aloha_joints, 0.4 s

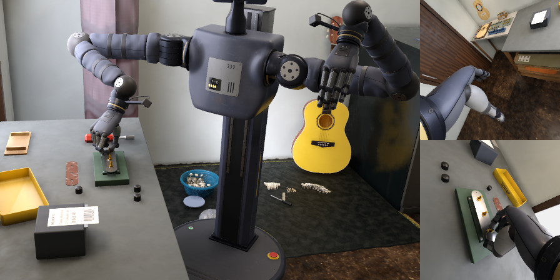R joints 90 69 -108 138 39 -71 84, 433 -240 35, 0 0 -100, 100 -6 0, 1, tips 18 34 106, 19 57 107, 7 43 73, -10 40 65, -21 39 58. L joints 18 92 30 117 97 -99 29, 375 411 345, 0 0 -100, -100 0 0, 96, tips 15 12 123, 21 -106 124, 4 -106 125, -13 -107 122, -28 -104 102. Torso joints 586. Camera 1607 669 740, -83 -39 -40, -45 89 6
[0.318, 1.603, 0.529, 2.048, 1.692, -1.735, 0.501, 1.00, 0.015, 0.012, 0.123, 0.021, -0.106, 0.124, 0.004, -0.106, 0.125, -0.013, -0.107, 0.122, -0.028, -0.104, 0.102, 1.564, 1.200, -1.880, 2.401, 0.675, -1.238, 1.471, 0.01, 0.018, 0.034, 0.106, 0.019, 0.057, 0.107, 0.007, 0.043, 0.073, -0.010, 0.040, 0.065, -0.021, 0.039, 0.058, 0.586]

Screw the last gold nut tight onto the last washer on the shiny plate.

[0.317, 1.603, 0.527, 2.050, 1.691, -1.733, 0.502, 1.00, 0.015, 0.012, 0.123, 0.021, -0.106, 0.124, 0.004, -0.106, 0.125, -0.013, -0.107, 0.122, -0.028, -0.104, 0.102, 1.562, 1.139, -1.889, 2.400, 0.664, -1.358, 1.654, 0.00, 0.019, 0.049, 0.098, 0.021, 0.044, 0.099, 0.007, 0.043, 0.068, -0.010, 0.040, 0.060, -0.020, 0.040, 0.055, 0.587]
